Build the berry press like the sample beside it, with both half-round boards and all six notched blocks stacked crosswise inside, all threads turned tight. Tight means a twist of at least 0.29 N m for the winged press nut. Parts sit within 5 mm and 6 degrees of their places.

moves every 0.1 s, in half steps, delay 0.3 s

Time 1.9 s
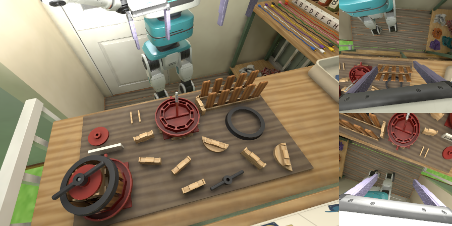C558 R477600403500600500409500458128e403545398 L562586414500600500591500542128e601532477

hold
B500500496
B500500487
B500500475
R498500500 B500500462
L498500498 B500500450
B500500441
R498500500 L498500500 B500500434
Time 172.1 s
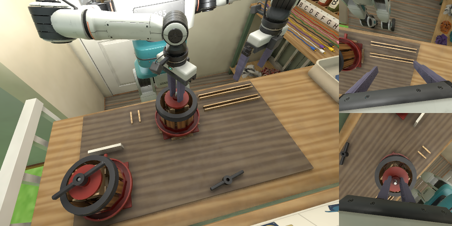C558 R501621343500600500431500572029e426548348 L576617371500600500585500552128e613563436

L500482500
R500492500 L500486500
R500478500
R500458500
R500446502
R500452502
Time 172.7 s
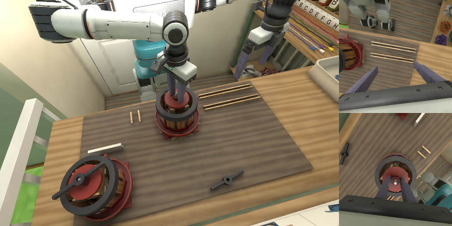C558 R501620343500600500431500572046e427548348 L576615371500600500585500552128e613562435

R500468500
R500486498
R500496500
hold
hold
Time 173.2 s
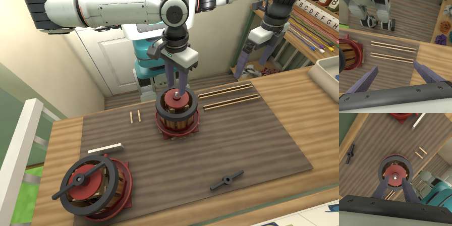C558 R501609343500600500431500572046e426544350 L576615371500600500585500552128e613562435

B500500499
B500500492
B500500480
L498500498 B500500466
B500500453
R496500500 B500500442
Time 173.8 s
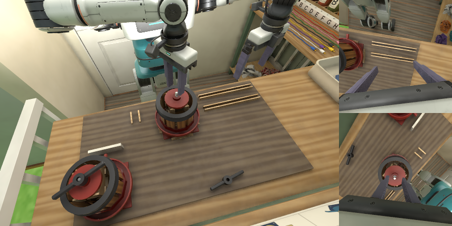C558 R499608343499600500432500574046e426544351 L575615370500600500586500551128e612562434

L498500500 B500500434
R498500500 L498500500500502500500 B500500429
B500500428
B500500429
B500500433
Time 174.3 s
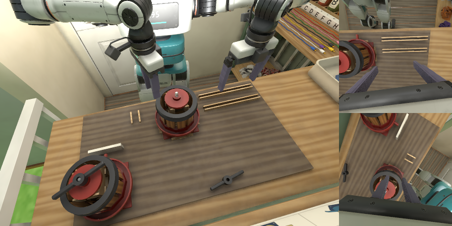C558 R477608340500600500449500586046e408544362 L556615351500600500595500532128e607562409

B500500440
B500500450
R502500500 B500500462
B500500475
L502500500
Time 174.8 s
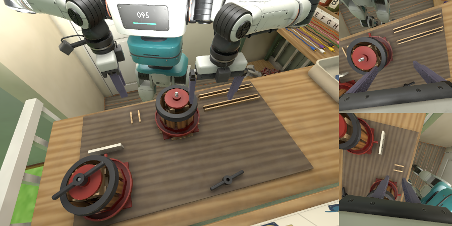C558 R450608344500600500472500596046e388544383 L529615334500600500600500506128e593562376

R502500498 L504500500500498500500
hold
R502500500
hold
hold
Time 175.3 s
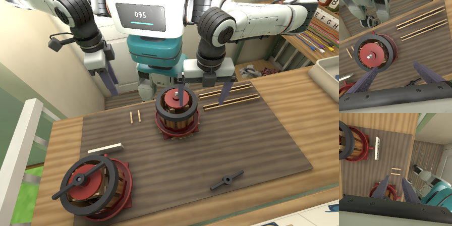C558 R444608346500600500478500598046e384544390 L523615331500600500600500501128e587562367

hold
R485502506 L506508487500490500500
R466504514500498500500 L513518469500476500489
R437508523500494500500 L522534446500456500500
R414512535500492500500 L533546423500438500461
R397514541500492500500 L538554412500428500500
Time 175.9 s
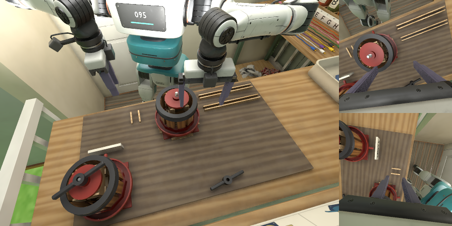C558 R443608346499600500478500598046e383544391 L523615330500600500600500504128e587562367

R390516544502492500500e416520571 L539556406498424500460
R388516546502492500500e421522578 L541558404498422498464
R390514546502492500500e429528581 L541558402498422498474
R388516546502492500500e436534583 L541558404498424500500
R388516546502490500500e444536586 L541558404496424500500
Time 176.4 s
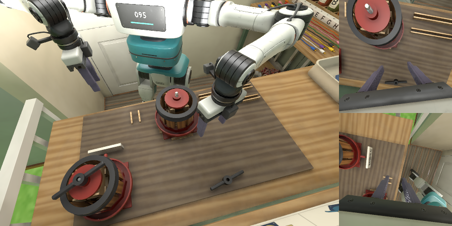C558 R419612355500600499471501596046e362548404 L532628310499600501581500558077e584566364

R394512545502492502500e454534583 L541558406496426500500
R405512540502494502500e466534575 L536558413498430500500
R430510528502494502500e480522552 L525562436498448500500
R456506517 L515564459496470498500
R481502508 L508546479498486498500
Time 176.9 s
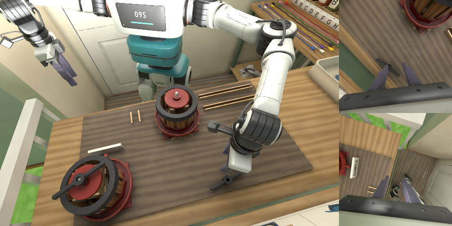C558 R389616367501600500464500593046e345557428 L544644284500600501523499597051e571571353

R496500502 L503524492498496500500
R500500500500500500500 L498508498
hold
hold
hold
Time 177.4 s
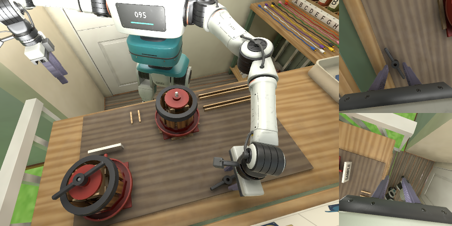C558 R378617372500600500461500592046e342561436 L548657274500600501495499600051e560579347

L500518498500498500500
L500536498
L500540500500498500500
L500532498500498500460
L500520500500500500460
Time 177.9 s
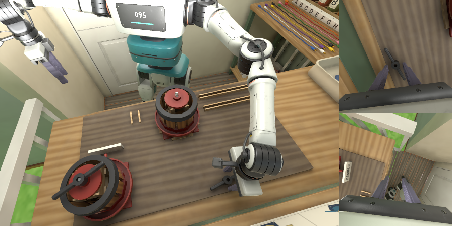C558 R378617372500600500461500592046e342561436 L548660274500600500495500600051e560580347

L498506500498500500460
L500500500498500500460
L500500500500500500490
L500500500500500500490
L500496500500500500490
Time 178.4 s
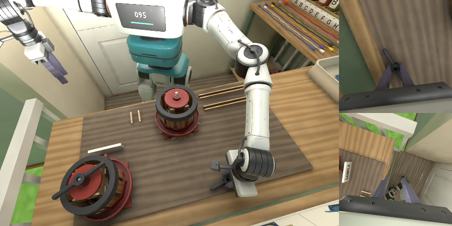C558 R378617372500600500461500592046e342561436 L548666274500600500494500600029e559583347

L500482500
L498464504
L486442519500496500500
L473424539500490500500
L459416560500486500500e557442531
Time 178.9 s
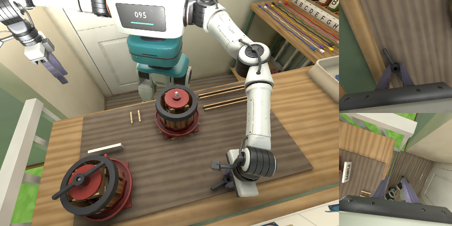C558 R378617372500600500461500592046e342561436 L548663274500600500494500600029e560583347

L449414577502482500500
L444414586502480502500
L444416586502480502500
L444416586502480500500
L442414584502480500500
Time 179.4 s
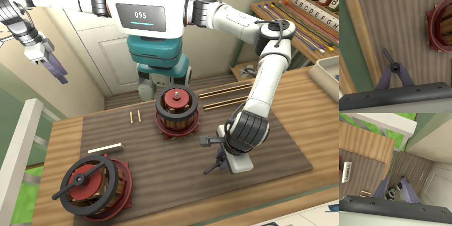C558 R378617372500600500461500592046e342561436 L538643288501600499482501598029e572570354

L442414584502480502500
L442414586504480502500
L442414586502480500500
L442416584502480500500e487454507
L445422580502480500500e481452504
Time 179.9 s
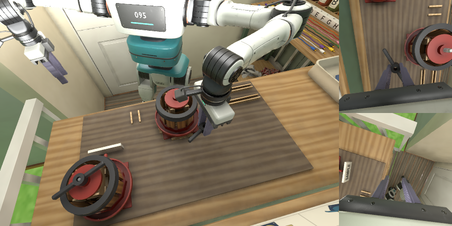C558 R378617372500600500461500592046e342561436 L523620311500600499464501593029e579561361

L447434577502482500500e478458502
L450470573502484500500e482472500
L454506567502484500500e486486496
L466536549502488502500e492500495
L479552530502494502500
